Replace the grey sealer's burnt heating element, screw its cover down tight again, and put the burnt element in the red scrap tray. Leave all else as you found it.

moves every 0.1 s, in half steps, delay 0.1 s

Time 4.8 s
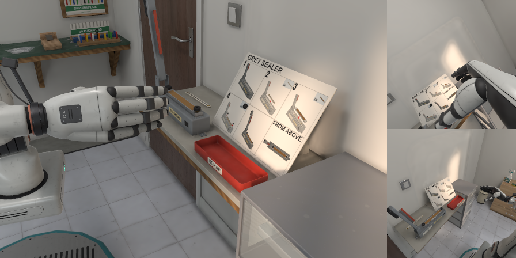C528 R463574429548527583587474458136t521485675i530648677m506649678r482650673l460647646e357530471

hold
B502496500
B509487500
R502500498 B517475500
B524465500
B529457500
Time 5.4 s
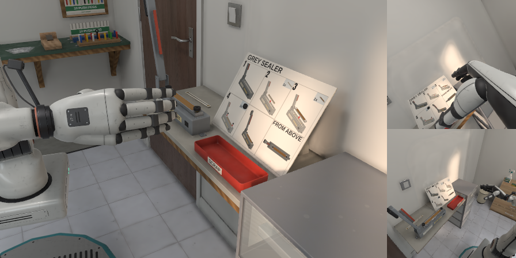C528 R470573424549527583587474458136t521484675i530648677m506649678r482650673l460647646e363530467

B531453500
B532453500
B529457500
B524464500
B518473500
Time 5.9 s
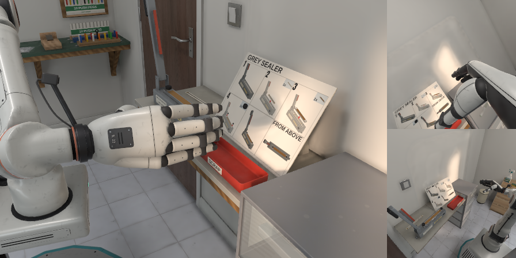C528 R493574404548527583587475458136t521484675i530648677m506649678r482650673l460647646e385530448

B510486500
hold
hold
hold
hold
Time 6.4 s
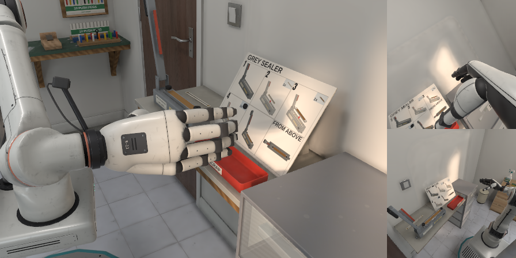C528 R497573401548527583587474458136t521484675i530648677m506649678r482650673l460647646e392530442

hold
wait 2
Ri499500500m500490500r500498500
Ri496500500m500463493r500472500l501489505
Ri493500500m501429466r501427480l505450508
Ri493500499m503429436r503415438l510415480
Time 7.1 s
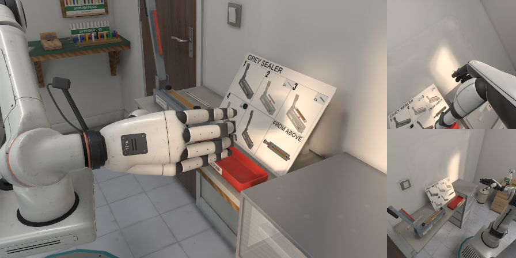C528 R498574401548527583587475458135t521485675i528648677m506632677r482640673l460644648e392530442

Rm503459445r503447427l509427438
Rr502484453l506467436
Rm501497490r501499486l501496467
Rm500499493r501500497l500502490
R501502504t500502501i500499500m500500495r500501495l500501495
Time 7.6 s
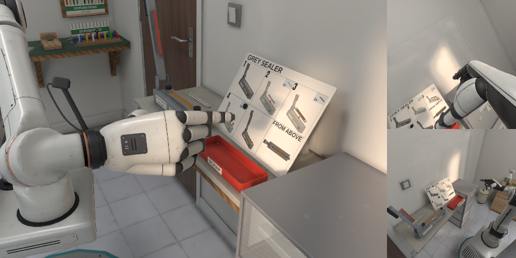C528 R497574401548527583587475458097t521484675i521643678m509562611r486556599l470554589e392530442

R503510523501494506500t500508501i500493500
R505520544501486515500t500511502i500491500l500500499
R507528561502482521500t500513501i500492499r500500499
R505536573501480525500i500491499
R500542584500478529500i500489500
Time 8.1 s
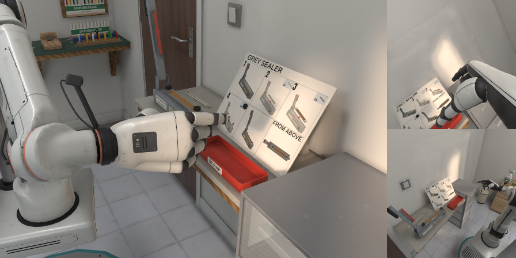C528 R498578409538530587592484466080t522496678i522632678m509562606r486557594l470555585e391530443

R495548589499476535500t500504499i500488500
R489550590494474536500t500509499i500488500
R485552591492474537500t500510500i500489500
R477552587488476536500t500510500i500488500
R472554582486478538500t500511500i500488500
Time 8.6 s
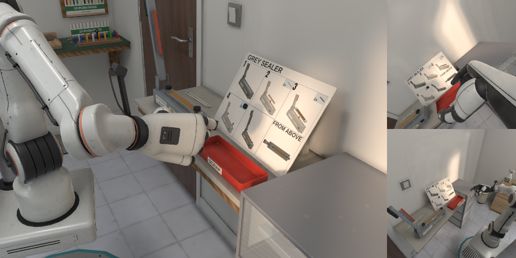C528 R494592434506539592598514488058t522508677i522614678m509562606r486557594l470555585e389530445

R464558580481478539500t500510500i500490500
R459560575476478538500t500510500i500495500
R454560570469478538500t500511500i500497500
R451560565463478537500t500511500
R451560555456478534500t500503499i500494499r500500499
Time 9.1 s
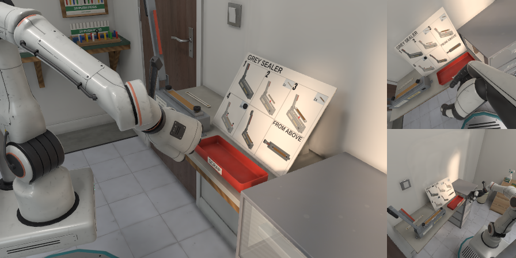C528 R482609454471551581588548501036t522524677i522601678m509562606r486557594l470555585e384531445

R453556545451480528500t501514497i502483496m500500496r500501496l500501497
R462548533447484519500t499503500i499500500m500501500r500500499l501500500
R474540525443484508500t500509499i500495499m500500499r500500499l501500499
R493526521443484498500t499497502i498509502m500500502r500500502l500500502
R509512522445486488500t500497501l500500501
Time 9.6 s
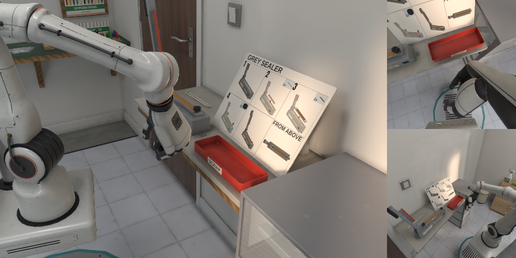C528 R470625463446572544575565486021t522536676i522594677m509562604r486557592l470555584e379531442

R526496532450486475500
R539482545456486466500
R549468560466486460500i500501500
R553460575474486458500
R548456582486486460500
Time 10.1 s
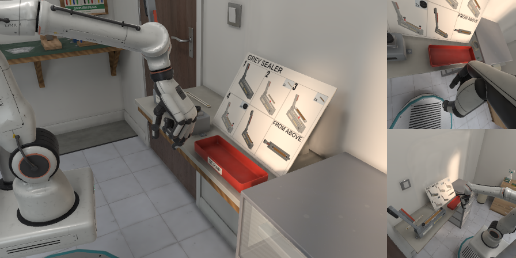C528 R480623471464593500590534472026t521533677i521599678m509562605r486557594l470555585e379531435

R541454586495488466500
R533456587500488469500
R528458590504490472500
R523460591505492477500
R521464592508492481500
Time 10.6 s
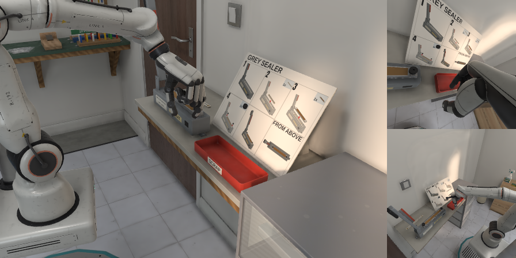C528 R493611494497599490598501482026t521533677i522600678m509562605r486557594l470555585e386531434

R523472593511494488500
R523482591512498492500
R528498580510502500500
R531512564509506508500
R530520541508508512500
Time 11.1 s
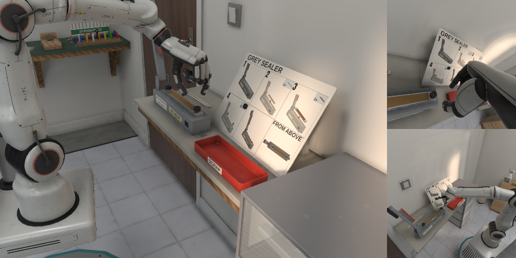C528 R500604520508600496598491485026t521533677i522600678m509562605r486557594l470555585e396530445

R522520519506506511500
R512512503505504507500
hold
hold
R498498498
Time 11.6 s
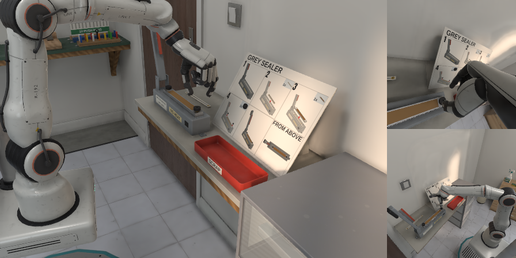C528 R505608527500600500598500480026t521533677i522600678m509562605r486557594l470555585e403532453

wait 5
R499496496
hold
hold
hold
R498502498
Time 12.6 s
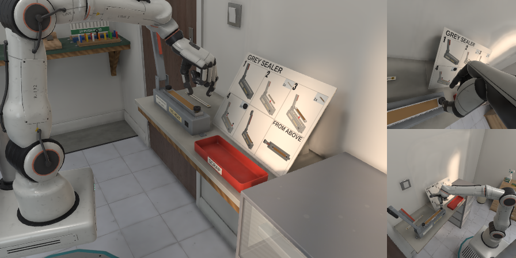C528 R505608527500600500598500480026t521533677i522600678m509562605r486557594l470555585e403532452

R498506500
R500508500
R500510500
R500510500
R498510500
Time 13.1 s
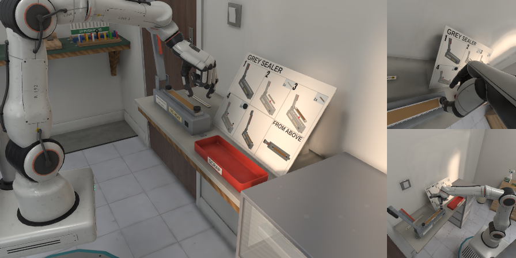C528 R505610527500600500598500480026t521533677i522600678m509562605r486557594l470555585e403532453

R498510500
R500510500
R500508500
R500508500500498500500
R500510500
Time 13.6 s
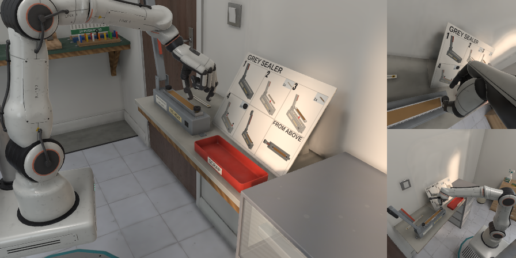C528 R505613528500600500598500480026t521533677i522600678m509562605r486557594l470555585e404532453

R500510500
R498510500
R498508500
R500508500
R500508500
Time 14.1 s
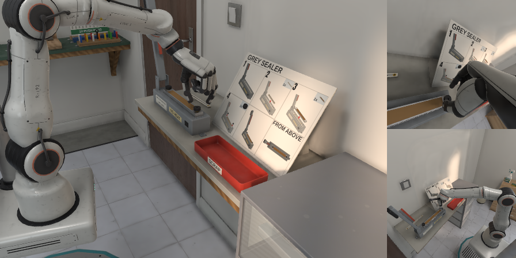C528 R505616528500600500598500481026t521533677i522600678m509562605r486557594l470555585e404532454

R500510500
R500510500
R500510498
R498508498
R498508498
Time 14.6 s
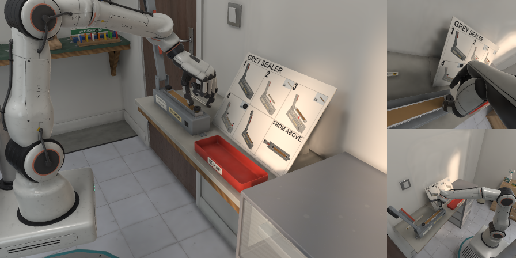C528 R505619529500600500598500481026t521533677i522600678m509562605r486557594l470555585e405532455

R498508498
R500508498
R500506498
R499504496
R499504496
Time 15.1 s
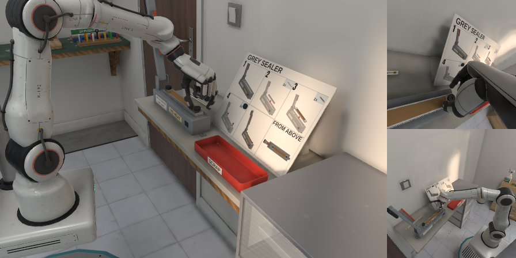C528 R505622529500600500598500481026t521533677i522600678m509562605r486557594l470555585e406532455

R498504498
R498498498
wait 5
R500496500
R498492498
R489494483
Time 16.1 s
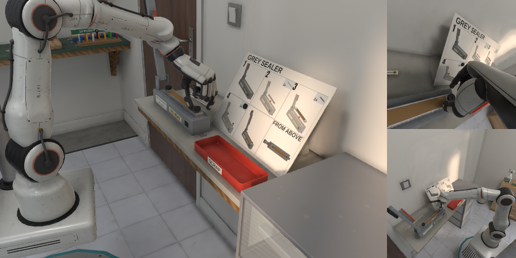C528 R505622529500600500598500481026t521533677i522600678m509562605r486557594l470555585e406532455

R484496472
R488496479
hold
R498500498500500502500
hold
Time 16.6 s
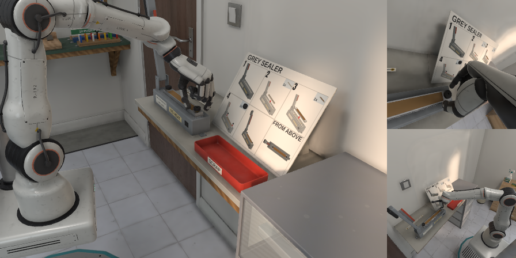C528 R503621525500600500598500481026t521533677i522600678m509562605r486557594l470555585e403532452

hold
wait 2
R483498503
R469498510500502498500
R475498521
R486498528
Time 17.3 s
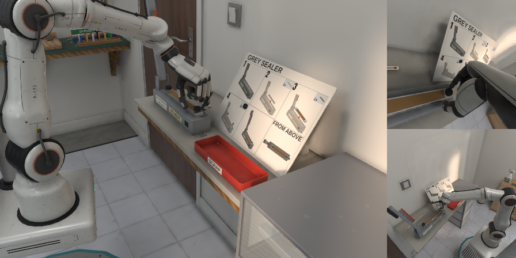C528 R499621526500600500598500480027t521533677i521601678m509562605r486557594l470555585e402531451

R486500528i501494499
R477500520i501492499
R468500507502500502500i500491499
R463500492i500490499
R466500476i499491498
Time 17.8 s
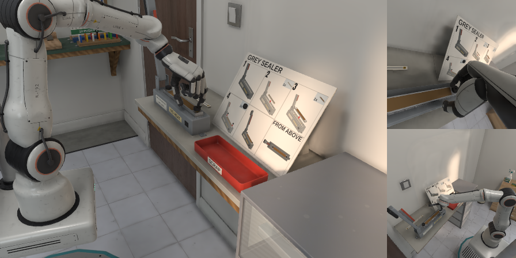C528 R495621533501600500598499480029t521533677i522604679m509562605r486557594l470555585e402532453

R477500464
R492498463i499500500
R504498464i500504501
R517498469
R525498477i499506501
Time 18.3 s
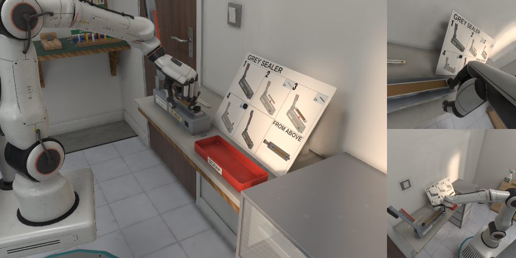C528 R490621525500600501598500480024t521533677i522595677m509562605r486557594l470555585e397531447

R531498490i499507501
R532500505i499508501
R527500518
R520500531i500505501
R509500537
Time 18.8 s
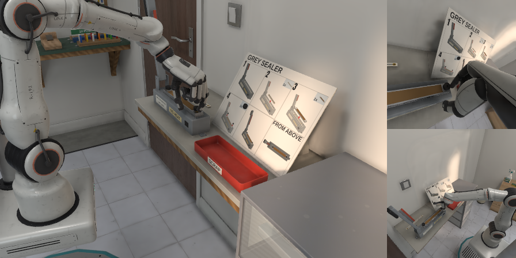C528 R497621524500600500598501479028t521533677i521603678m509562605r486557594l470555585e400531449

R496498536i501497500
R485498530i501494499
R477498520i501493499
R470498508i501491499
R464500494i500490499
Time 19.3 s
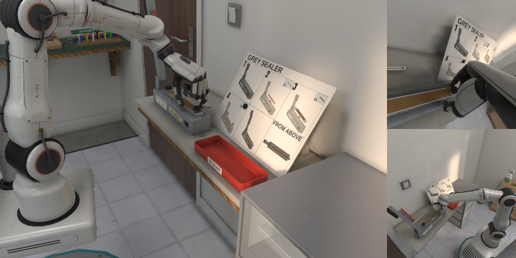C528 R496621532500600500598500480030t521533677i522607679m509562605r486557594l470555585e403532454

R466500478i499489498
R473500465i498492498
R488498459
R504498462i499502501
R517498469i500504501
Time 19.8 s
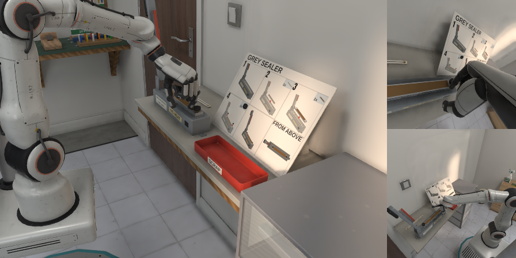C528 R489621527501600501598500480024t521533677i522595677m509562605r486557594l470555585e398531447

R525500479i500505501
R530498492i500506501
R530500504i499507501
R525500518i499506501
R518498530i500504501
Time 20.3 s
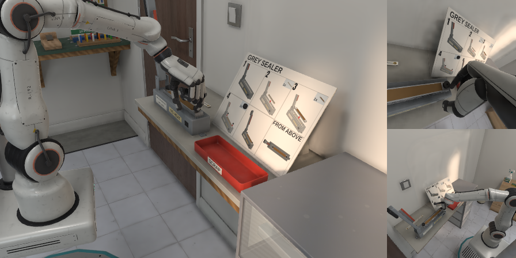C528 R496621523500600500598501479026t521533677i521599678m509562605r486557594l470555585e399531448

R509498537
R498500536
R485500532i501495499
R477498522i501493499
R467498509i501491499
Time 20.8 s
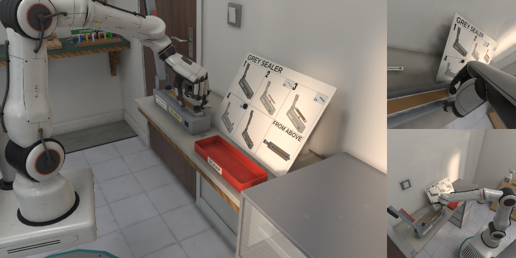C528 R498621531500600500598500479030t521533677i521607679m509562605r486557594l470555585e403532454

R462498494i500490498
R465498480i499488498
R475500466i498491498
R490500461
R502498464i499501500
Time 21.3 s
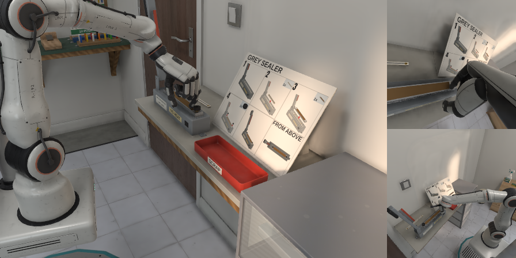C528 R490621529501600500598500480024t521533677i522594677m509562605r486557594l470555585e399531449

R516498471i499504501
R525500477i499505501
R529500490i500506501
R530500504i500507502
R525498518i500506501
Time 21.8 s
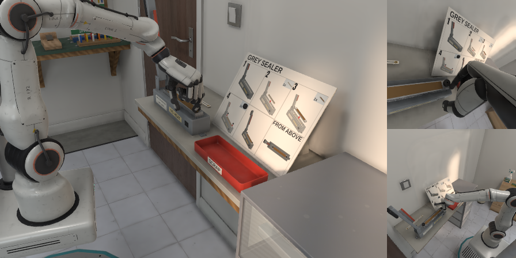C528 R494621522500600501598500480025t521533677i521596677m509562605r486557594l470555585e398531447

R520498531
R508500539
R496500538
R485498532i501495500
R477498522i501493499
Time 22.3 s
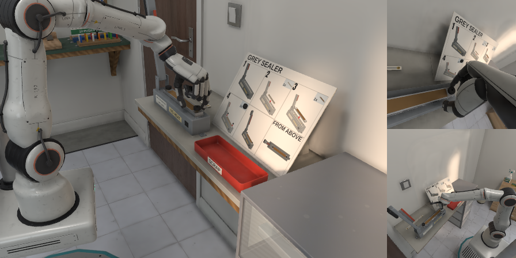C528 R498621529500600500598500479030t521533677i521607679m509562605r486557594l470555585e403532453

R467498509i501491499
R462500494i500490499
R466500478i499489499
R475500466i498493499
R488498459
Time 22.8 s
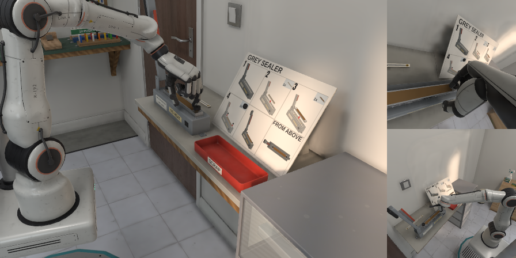C528 R491621532501600501598500481025t521533677i523596678m509562605r486557594l470555585e400531451

R502498464i498502500
R516500471i498503500
R525500477i499504500
R531498490i499506500
R530498504i499506501
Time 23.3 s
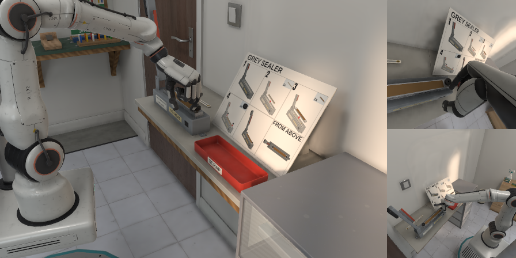C528 R492621523500600500598500480024t521533677i521594677m509562605r486557594l470555585e397531446

R525500518i499506501
R521498527i500505501
R525500518
R531500500i501498500
R520498492
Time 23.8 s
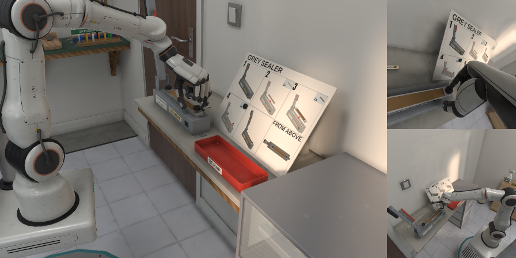C528 R500621526500600500598500479028t521533677i521603678m509562605r486557594l470555585e402531452

Ri500498500
Ri500498500
hold
hold
R500498498
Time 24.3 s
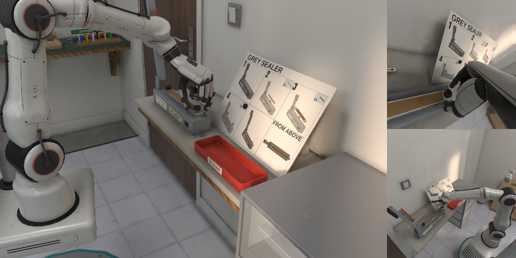C528 R503621525500600500598500480027t521533677i521601678m509562605r486557594l470555585e403532452

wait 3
R473498492
R452498488
R471498500
R500500518i500496499
R505500532i501493499
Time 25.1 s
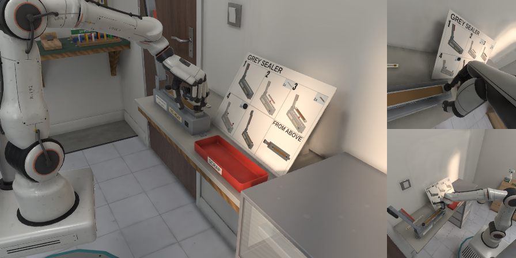C528 R497621524501600501598499480029t521533677i520605679m509562605r486557594l470555585e400531449

R505500534i502492499
R540500515i502489499
R574500489i502489498
R553500472i500497500
R507498467i499502500
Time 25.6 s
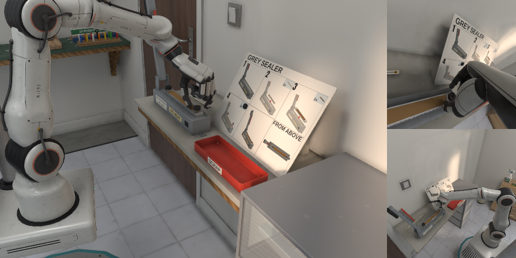C528 R506621529500600500598500480025t521533677i522597678m509562605r486557594l470555585e406533456

R496496462t498504499i499503500
R496498462t495505499i499502500
R461498481t495508499
R425498506t497509499
R446498523t500502499
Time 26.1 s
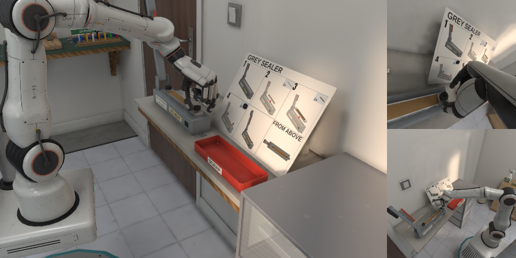C528 R503621522500600501598501480027t521533677i521599678m509562605r486557594l470555585e402531450

R492500529t501499500
R505502534
R505500534i502493500
R540500513i502490499
R574500489i502490499
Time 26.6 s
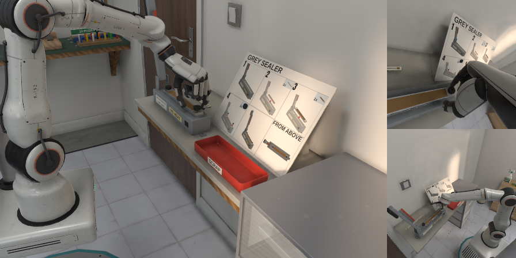C528 R498621529501600500598499479029t521534676i521606679m509562605r486557594l470555585e402532453

R553500472i500498499
R507498469i499501500
R496496462i499502500
R496500462t496505499
R461500481t496508499
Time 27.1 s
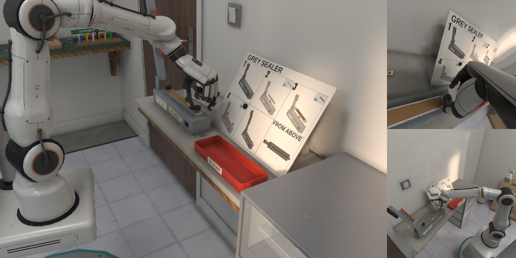C528 R506621524499600500598501480031t524528677i522598678m509562605r486557594l470555585e405532453

R427498507t498508499
R448496522t500502500
R490500527t501499500
R505502534t501498500
R501500533i501494499
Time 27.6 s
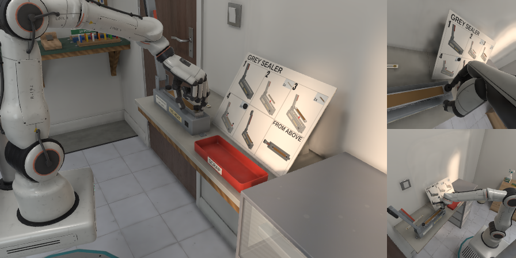C528 R498621525501600500598499479027t521535676i520605678m509562605r486557594l470555585e401531450

R514500503i501491499
R530500474i501491499
R524498472i500493499
Ri500499500
R501498496i499502500
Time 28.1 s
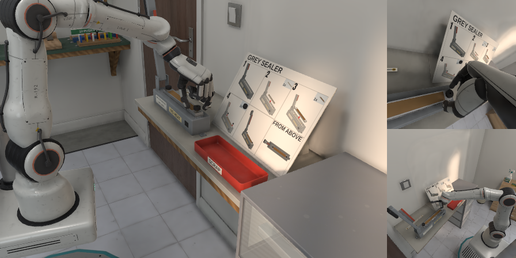C528 R502621526500600500598500480025t521533676i522597677m509562605r486557594l470555585e403532452

hold
hold
hold
Rt500505500i500496500
Rt500511500i500491500
Rt500511500i500490500
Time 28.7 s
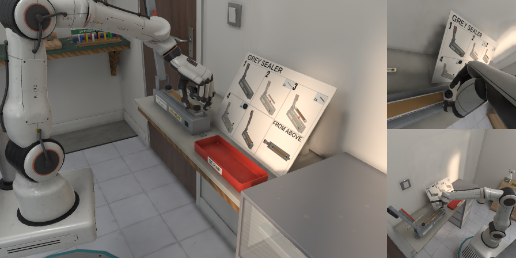C528 R502621526500600500598500480024t521534676i521598677m509562605r486557594l470555585e403532452

Rt500505500i500493500
Rt500502499i500498499m500500499r500500499l500500499
Rt501505498i501495498m500500496r500500496l501500496
Rt501508498i501493498m500500495
Rm500500495r500500496l501501496
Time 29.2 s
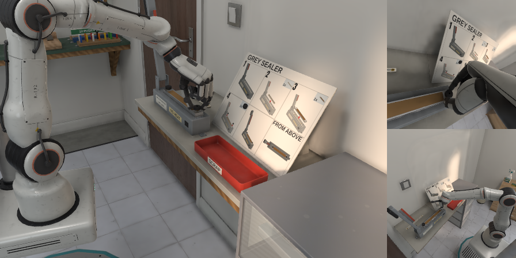C528 R502621526500600500598500480011t522544676i522589677m509562604r486557592l470556583e403532452

R498498498500484500500m500500495r500500496l501501496
R500498498500458498500t500507498i501493498m500500496r500500496
R500496498500442498500m500500496r500501496l500501497
R498496498502438498500m500500496r500501496l500501497
R499496496502440498500
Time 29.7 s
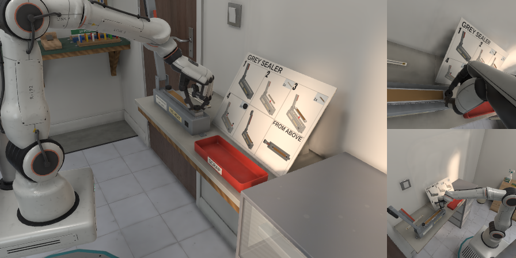C528 R502622526500600499600500506010t522545676i522589677m509562596r486557586l470557577e400531448

R501494496502448498500m500500496r499501496l500501497
R501496496502454498500
R503496497502462498500m500501497r499502498l500501498
R503494497
R500492498502496500500m500501499r500502499l500501499
